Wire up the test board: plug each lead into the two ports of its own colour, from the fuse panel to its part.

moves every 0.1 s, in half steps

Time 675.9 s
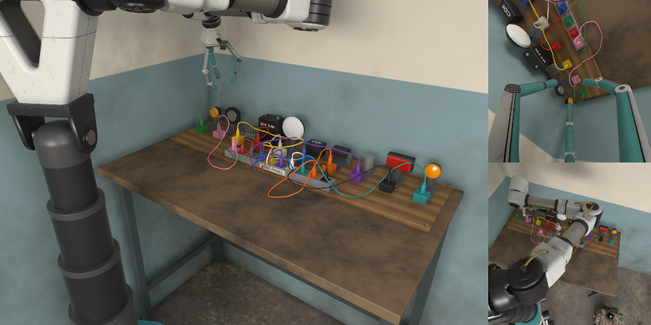C527 R483584566510594532402505517060t500464700i532518700m469518700e536518477

R582478416502548510500
R585480415502548510500
R587482414501548509500e547468396
R589484414501548509500
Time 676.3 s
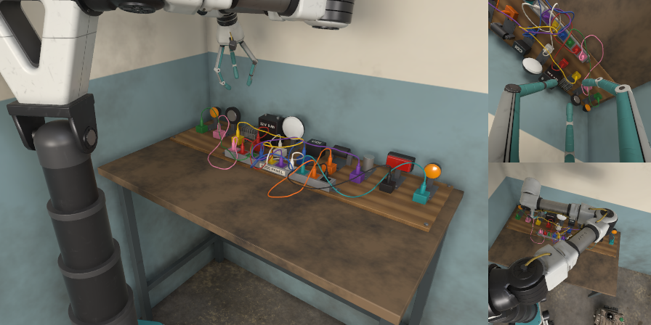C527 R497581553513595530409499542060t500464700i532518700m469518700e543515461

R590486417501548509500
R593490416500548511500
R593492416502548512500
R595494417502548510500
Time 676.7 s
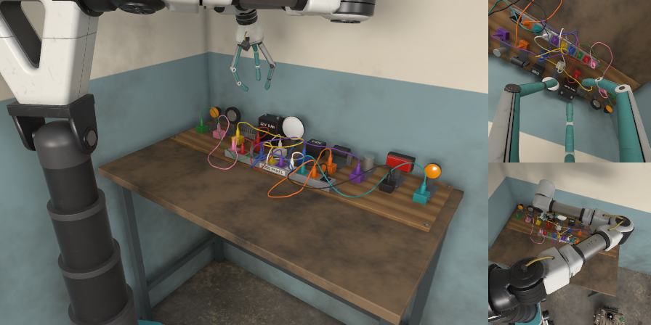C527 R511580542515595527421494562060t500464700i532518700m469518700e549510445

R594496419502548510500
R595500421501548509500
R593500425501546509500
R586502432501544509500
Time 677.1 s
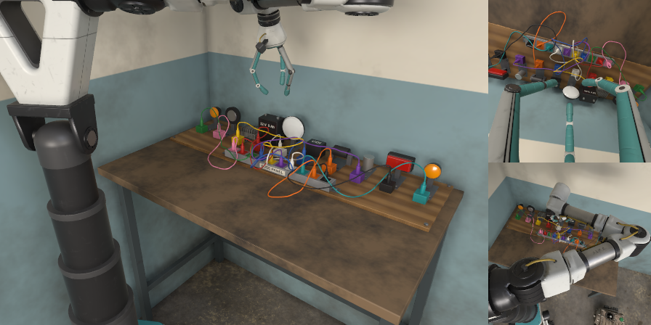C527 R528580528516596524443490581060t500464700i532518700m469518700e551504428

R576504439501540507500
R563504449501534507500
R550504460502528505500
R533502475
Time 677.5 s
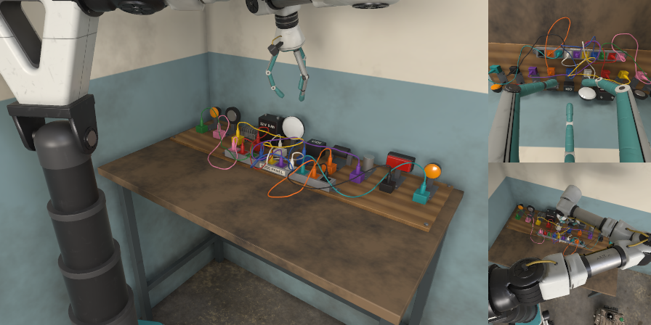C527 R538581520517596522459487590060t500464700i532518700m469518700e550500417

R515500485
R505498493500504500500
hold
hold
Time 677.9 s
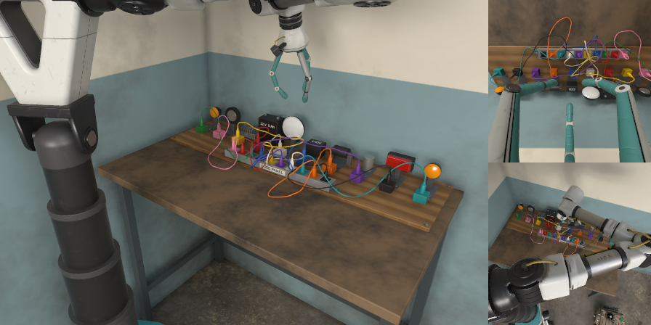C527 R540581519517596521462486591060t500464700i532518700m469518700e550499415

hold
hold
hold
hold
